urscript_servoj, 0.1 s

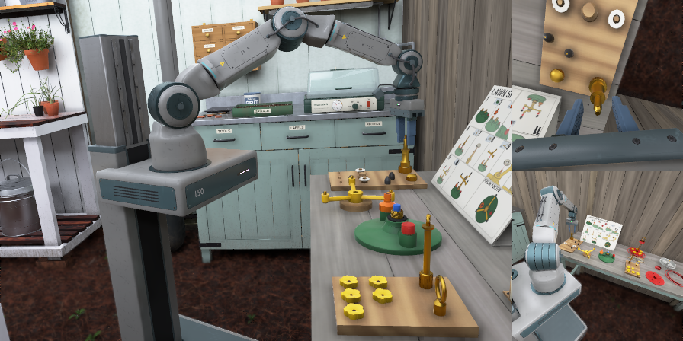R joints -57 58 -28 62 26 66 -14, 542 456 113, 1 0 -100, -69 72 -1, 42. Torso joints 524. Base. Camera 810 -814 365, -52 82 -25, 85 52 -7
servoj([-0.9986, 1.0099, -0.4959, 1.0823, 0.4534, 1.1435, -0.2397])
rq_move(157)
set_torso([0.524])
set_base([0.000, 0.000, 0.0000])

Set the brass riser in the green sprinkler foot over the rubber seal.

servoj([-0.9986, 1.0370, -0.4904, 1.0947, 0.4662, 1.1041, -0.2477])
set_torso([0.525])
set_base([0.000, 0.000, -0.0001])
